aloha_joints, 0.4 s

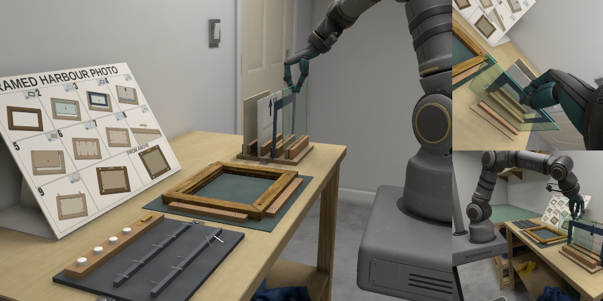R joints 41 19 -16 89 42 57 -73, 416 -327 193, 0 0 -100, 100 0 0, 0, tips 12 35 104, 18 43 105, 1 43 105. Torso joints 539. Base. Camera 114 805 352, 39 -88 -27, -91 -40 0
[0.708, 0.327, -0.277, 1.546, 0.737, 0.995, -1.280, 0.00, 0.012, 0.035, 0.104, 0.018, 0.043, 0.105, 0.001, 0.043, 0.105, 0.539, 0.000, 0.000, 0.000]

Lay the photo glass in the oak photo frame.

[0.510, 0.008, -0.196, 1.926, 0.590, 0.779, -1.045, 0.00, 0.018, 0.069, 0.084, 0.015, 0.021, 0.093, 0.005, 0.031, 0.098, 0.539, 0.000, 0.000, 0.000]
